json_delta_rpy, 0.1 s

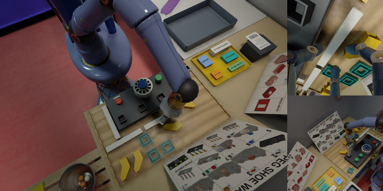R 535 155 94, -6 -14 -99, 100 0 -6, 46, tips 0 -31 146, 27 16 147, -27 16 147. Base. Camera 660 16 726, -37 14 -92, 48 88 -6

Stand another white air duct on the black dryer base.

{"arm": {"position": {"x": 0.0, "y": -0.1, "z": -8.9}, "grip": 0.32}}
